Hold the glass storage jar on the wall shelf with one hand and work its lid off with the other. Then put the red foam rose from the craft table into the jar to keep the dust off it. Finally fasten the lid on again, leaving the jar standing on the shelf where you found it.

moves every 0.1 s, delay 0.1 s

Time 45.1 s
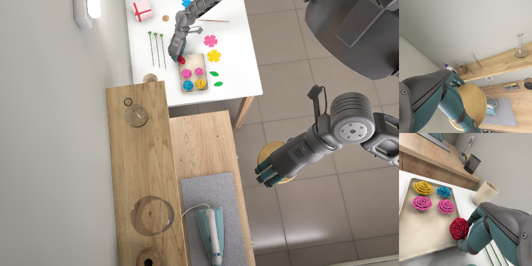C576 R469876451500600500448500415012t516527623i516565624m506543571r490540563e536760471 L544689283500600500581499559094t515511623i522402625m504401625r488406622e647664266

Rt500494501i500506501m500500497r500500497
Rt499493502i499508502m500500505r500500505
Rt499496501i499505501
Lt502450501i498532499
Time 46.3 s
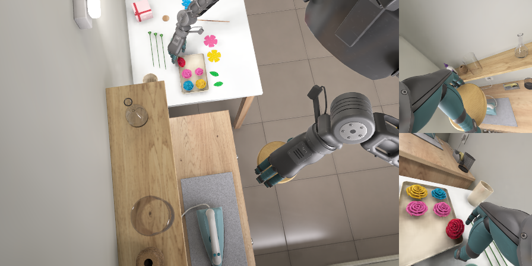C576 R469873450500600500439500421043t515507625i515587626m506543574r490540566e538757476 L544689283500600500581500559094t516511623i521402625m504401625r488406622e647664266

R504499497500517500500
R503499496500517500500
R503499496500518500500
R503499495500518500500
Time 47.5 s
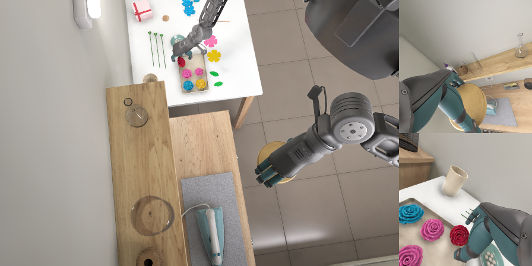C576 R474872446500600500401500487044t515506625i515587626m506543574r490540566e536750484 L544689283500600500581500559094t515511623i521402625m504401625r488406622e647665266

R502500497500511500500
R500499498500508500500
hold
R500500500
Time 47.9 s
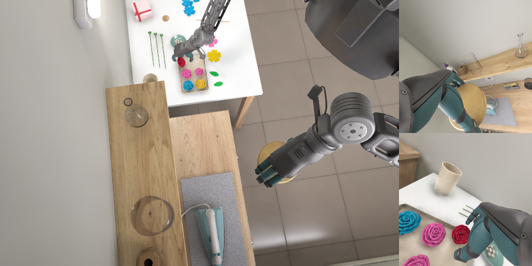C576 R475872444500600500400500503044t515506625i515587626m506543574r490540566e537751483 L544689283500600500581500559094t515511623i521402625m504401625r488406622e647665266

hold
hold
hold
R503500500
R506501500
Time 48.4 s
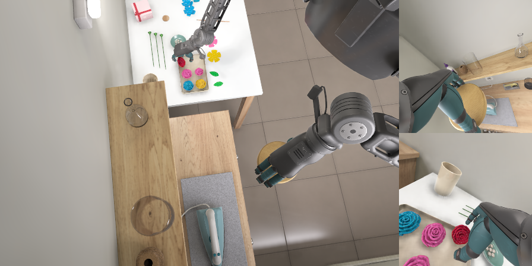C576 R475872445500600500400500502044t515506625i515587626m506543574r490540566e537751483 L544689283500600500581500559094t515511623i521402625m504401625r488406622e647665266

R508502500
R508503500
R507503500
R507502500
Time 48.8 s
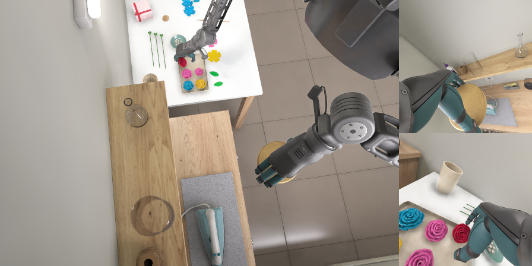C576 R478873445500600500400500502044t515506625i515587626m506543574r490540566e539751483 L544689283500600500581500559094t515511623i521402625m504401625r488406622e647665266

R504501500
hold
hold
hold
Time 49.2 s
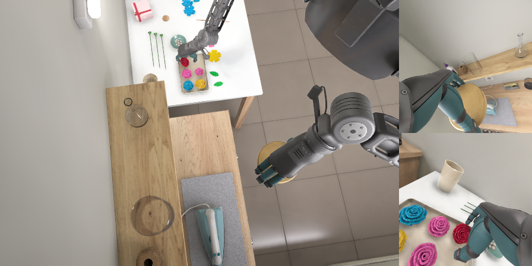C576 R479873445500600500400500502044t515506625i515587626m506543574r490540566e540752484 L544689283500600500581499559094t515511623i521402625m504401625r488406622e647665266

hold
R503501501
R506501501
R509502501
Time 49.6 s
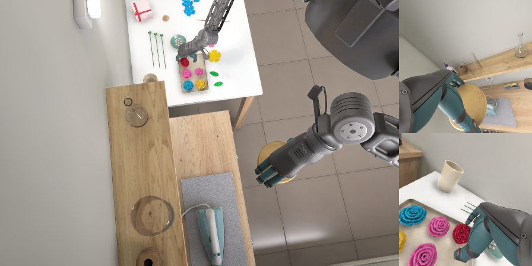C576 R480873445500600500400500502044t515506625i515587626m506543574r490540566e540752484 L544689283500600500581500559094t515511623i521402625m504401625r488406622e647665266

R508502501
R508503501
R507502501
R505502500
